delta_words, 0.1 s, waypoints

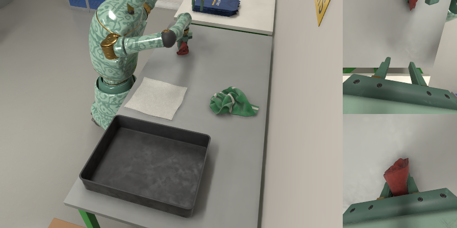R 82 1044 1614, -2 100 6, 92 -1 40, 30. L 181 860 1810, 0 100 -1, -87 0 49, 50. Base. Camera 1063, 1 72 69, 100 -1 0

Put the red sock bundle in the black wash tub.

R up 4 tipaway 0 close 10 L right 0 ccw 1
